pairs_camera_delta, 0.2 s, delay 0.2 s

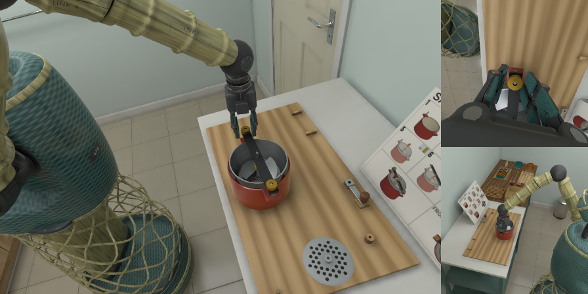R 74 -59 842, 16 68 72, 99 -13 -10, 36. Camera 747, -16 -68 -72

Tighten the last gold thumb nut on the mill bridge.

position x=+0 y=+0 z=+1 rotation rx=-1.6 ry=-6.9 rz=-7.2 grip=+2
